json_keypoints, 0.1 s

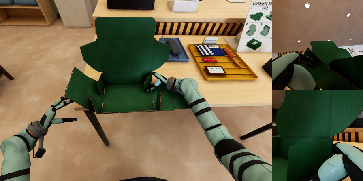R 596 -130 798, 1 84 -54, 91 21 35, 73, tips 26 -2 104, 18 81 106, 3 86 105. L 459 190 832, 40 -83 -39, -50 16 -85, 79, tips 12 7 104, 17 -85 105, 4 -86 105. Base. Head -8 39. Camera 187 -11 1276, 61 -11 -79, -14 -99 3
{"right": {"points": [594.5, -230.9, 862.1, 553.6, -139.5, 781.3, 638.4, -120.0, 813.8], "thumb": [25.7, -2.0, 104.2], "index": [17.8, 80.7, 106.1], "middle": [3.2, 86.1, 104.9]}, "left": {"points": [411.1, 289.6, 878.6, 433.9, 197.7, 789.7, 483.5, 181.9, 874.2], "thumb": [12.5, 6.7, 104.3], "index": [17.4, -84.9, 105.5], "middle": [4.0, -85.5, 105.4]}, "base": [0.0, 0.0, 0.000], "head": [-0.140, 0.689]}

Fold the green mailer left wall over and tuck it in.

{"right": {"points": [593.1, -229.1, 853.3, 556.9, -138.4, 770.4, 637.7, -119.4, 804.5], "thumb": [-9.5, 1.6, 100.0], "index": [17.8, 81.7, 105.8], "middle": [3.1, 85.9, 104.9]}, "left": {"points": [407.0, 272.7, 884.8, 427.9, 175.0, 801.5, 484.1, 167.9, 884.7], "thumb": [12.3, 6.9, 104.1], "index": [18.2, -87.6, 104.7], "middle": [3.0, -85.5, 105.4]}, "head": [-0.138, 0.688]}
